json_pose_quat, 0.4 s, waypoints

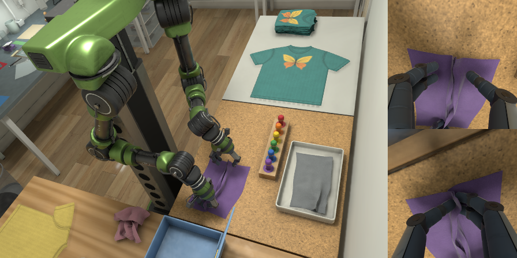R 293 -243 15, -1 1 -100, -97 25 1, 0, tips 0 -3 142, 12 13 145, -12 11 145. L 306 -51 37, 0 0 -100, 100 -3 0, 48, tips 0 33 145, 12 -32 147, -12 -32 146. Camera 664 -714 1096, -39 56 -73, 91 37 -20
{"right": {"position": [0.293, -0.243, 0.015], "rotation": [0.003, 0.611, -0.791, -0.005], "gripper": 0.000, "thumb": [0.000, -0.003, 0.142], "index": [0.012, 0.013, 0.145], "middle": [-0.012, 0.011, 0.145]}, "left": {"position": [0.306, -0.051, 0.037], "rotation": [0.001, -0.717, -0.697, 0.000], "gripper": 0.048, "thumb": [0.000, 0.033, 0.145], "index": [0.012, -0.032, 0.147], "middle": [-0.012, -0.032, 0.146]}}

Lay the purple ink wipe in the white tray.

{"right": {"position": [0.294, -0.243, 0.013], "rotation": [0.001, 0.612, -0.791, -0.004], "thumb": [0.000, 0.001, 0.140], "index": [0.012, 0.005, 0.143], "middle": [-0.012, 0.006, 0.143]}, "left": {"position": [0.309, -0.051, 0.028], "rotation": [0.004, -0.722, -0.692, 0.003], "gripper": 0.041, "thumb": [0.000, 0.029, 0.145], "index": [0.012, -0.027, 0.147], "middle": [-0.012, -0.028, 0.146]}}
